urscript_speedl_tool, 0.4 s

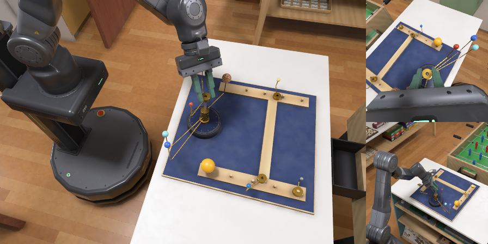R 40 586 431, 21 82 -53, -93 0 -36, 25. Camera 758, -3 86 51, 100 4 0

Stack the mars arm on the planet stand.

speedl(in_tool([-0.052, 0.000, 0.074, 0.00, 0.00, 0.00]), a=5)
rq_move(255)
